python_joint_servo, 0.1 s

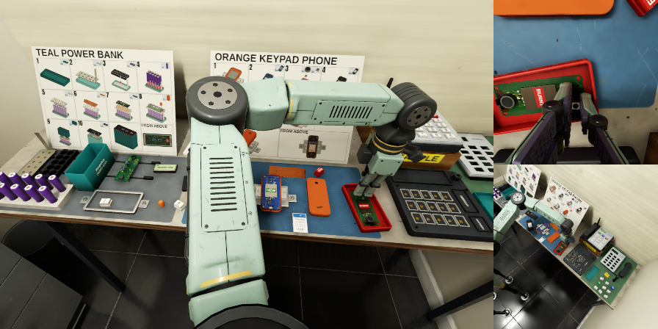R joints -18 105 93 100 76 85 12, 658 -275 826, 0 0 -100, 100 -5 0, 9. Torso joints 588. Base. Head 4 45. Camera 237 5 1319, 70 5 -71, 6 -100 0
arm.servo_j([-0.316, 1.828, 1.619, 1.748, 1.326, 1.480, 0.210])
arm.gripper.move(0.009)
torso.move(0.588)
base.move(0.000, 0.000, 0.000)
head.move(0.065, 0.790)

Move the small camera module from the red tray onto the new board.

arm.servo_j([-0.321, 1.855, 1.587, 1.738, 1.294, 1.508, 0.219])
arm.gripper.move(0.008)
